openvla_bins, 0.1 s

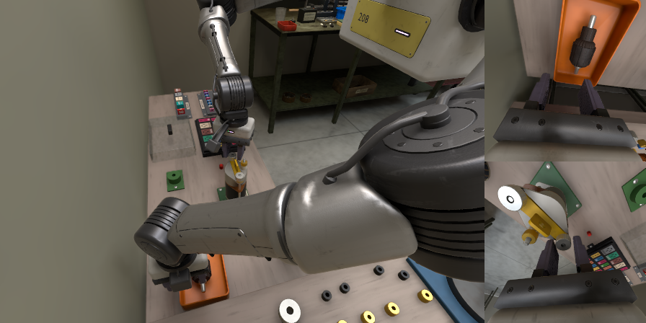R -23 -27 646, -2 72 69, -96 -20 17, 28. L -113 227 468, -2 72 69, 97 -14 18, 50. Base. Camera 591, 3 -73 -69

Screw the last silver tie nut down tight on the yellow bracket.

126 129 128 130 95 97 98 128 128 128 128 128 128 137 128 128 128
